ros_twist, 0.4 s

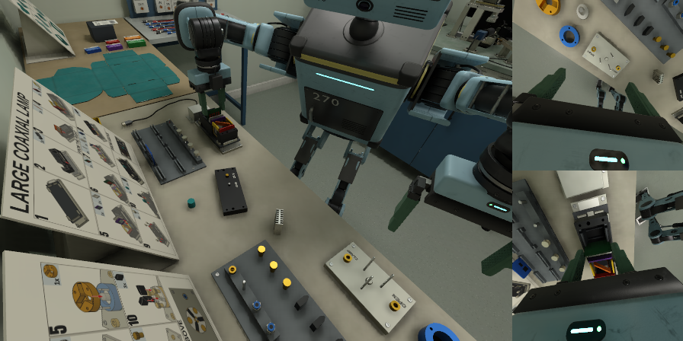R 389 -317 940, 1 6 -100, -92 38 1, 49. L 617 273 1049, 0 0 -100, 0 -100 0, 110. Base. Camera 912 133 1349, -63 -34 -70, -52 85 6

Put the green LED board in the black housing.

right_twist: {linear: {x: -0.001, y: -0.001, z: -0.039}, angular: {x: 0.00, y: 0.00, z: 0.00}}
right_gripper: {position: 0.039}
left_twist: {linear: {x: 0.000, y: 0.000, z: 0.000}, angular: {x: 0.00, y: 0.00, z: 0.00}}
left_gripper: {position: 0.110}
cmd_vel: {linear: {x: 0.000, y: 0.000}, angular: {z: 0.000}}
